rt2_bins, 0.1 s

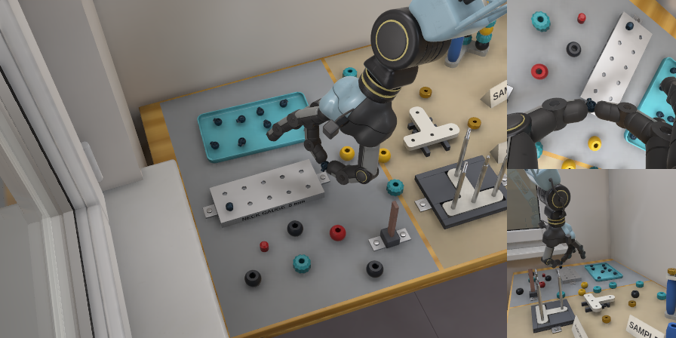R 597 277 875, 3 41 -91, 83 49 25, 7, tips 0 -17 158, 30 95 176, 0 14 161, -30 95 176. Base. Camera -47 462 1715, 62 -6 -78, -19 -98 -8

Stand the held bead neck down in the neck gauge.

0 131 133 127 124 129 113 255 128 128 128 128 128 128 128 128 128 128 128 128 128 128 128
